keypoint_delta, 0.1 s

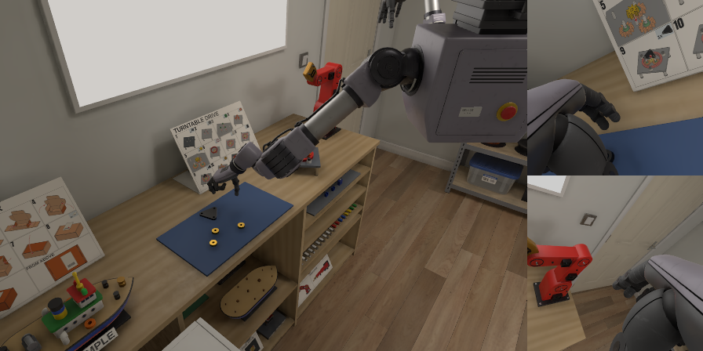R 488 247 1496, 0 100 0, -1 0 100, 96, tips 15 -12 123, 26 105 124, 5 106 125, -16 106 122, -40 102 103. L -152 818 1142, -1 100 1, 97 1 -23, 76, tips 15 -1 124, 25 -92 126, 5 -92 125, -11 -40 66, -27 -38 59. Base. Camera 891, 0 54 84, 100 0 0

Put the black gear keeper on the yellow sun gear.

L461511461507501516493501480t500499501i500500500m500500500r500500500l500500499 B500500500
